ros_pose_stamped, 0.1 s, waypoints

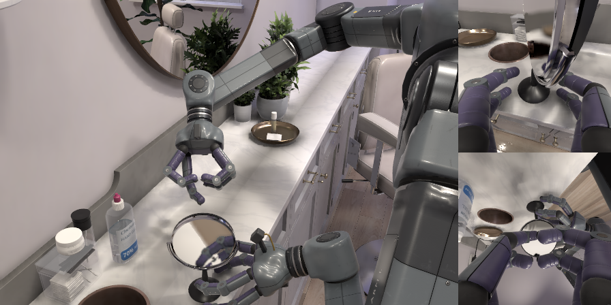R 516 25 159, -31 65 -70, -93 -37 6, 0, tips 0 0 176, 22 14 130, -22 13 130, -22 -13 130. L 446 129 34, 90 20 -39, 21 -98 0, 57, tips 22 39 176, 22 -37 176, -22 -57 176, -22 55 176. Camera 132 757 706, 35 -81 -47, -92 -39 -1
right_pose: {position: {x: 0.5161, y: 0.0250, z: 0.1588}, orientation: {x: -0.756, y: 0.526, z: 0.338, w: 0.195}}
right_gripper: {position: 0.0000}
right_thumb: {thumb_x: -0.0002, thumb_y: 0.0000, thumb_z: 0.1755}
right_index: {index_x: 0.0221, index_y: 0.0136, index_z: 0.1300}
right_middle: {middle_x: -0.0221, middle_y: 0.0133, middle_z: 0.1300}
right_ring: {ring_x: -0.0221, ring_y: -0.0133, ring_z: 0.1301}
left_pose: {position: {x: 0.4459, y: 0.1291, z: 0.0344}, orientation: {x: -0.829, y: -0.089, z: -0.548, w: 0.060}}
left_gripper: {position: 0.0570}
left_thumb: {thumb_x: 0.0221, thumb_y: 0.0387, thumb_z: 0.1757}
left_index: {index_x: 0.0221, index_y: -0.0375, index_z: 0.1757}
left_middle: {middle_x: -0.0221, middle_y: -0.0570, middle_z: 0.1756}
left_ring: {ring_x: -0.0221, ring_y: 0.0551, ring_z: 0.1755}

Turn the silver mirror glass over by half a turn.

right_pose: {position: {x: 0.5237, y: 0.0079, z: 0.1728}, orientation: {x: -0.758, y: 0.526, z: 0.336, w: 0.191}}
right_thumb: {thumb_x: -0.0003, thumb_y: -0.0002, thumb_z: 0.1756}
right_index: {index_x: 0.0221, index_y: 0.0135, index_z: 0.1298}
right_middle: {middle_x: -0.0221, middle_y: 0.0133, middle_z: 0.1304}
right_ring: {ring_x: -0.0221, ring_y: -0.0133, ring_z: 0.1304}
left_pose: {position: {x: 0.4313, y: 0.1266, z: 0.0361}, orientation: {x: -0.831, y: -0.092, z: -0.545, w: 0.060}}
left_gripper: {position: 0.0646}
left_thumb: {thumb_x: 0.0221, thumb_y: 0.0420, thumb_z: 0.1756}
left_index: {index_x: 0.0221, index_y: -0.0425, index_z: 0.1756}
left_middle: {middle_x: -0.0221, middle_y: -0.0534, middle_z: 0.1756}
left_ring: {ring_x: -0.0221, ring_y: 0.0526, ring_z: 0.1760}
